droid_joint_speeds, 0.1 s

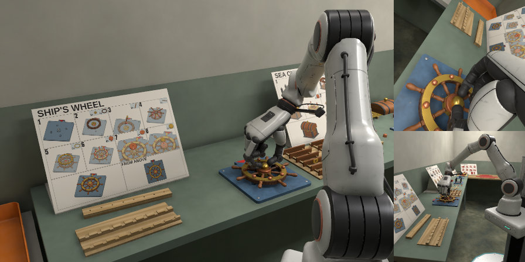R joints 71 32 92 7 92 -157, 329 -447 42, 0 -1 -100, 71 71 0, 8, tips 24 45 154, 26 85 156, 9 62 103, -14 57 91, -31 56 83. Torso joints 508. Base. Camera 81 583 603, 39 -84 -38, -91 -42 -1

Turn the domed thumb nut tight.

[0.01, 0.01, 0.01, 0.01, -0.02, -0.01, 0.95, -0.008, -0.046, 0.012, -0.002, 0.035, 0.019, 0.000, 0.000, 0.000, 0.001, 0.002, -0.012, 0.000, 0.000, 0.000, 0.000, 0.000, 0.000, 0.00]
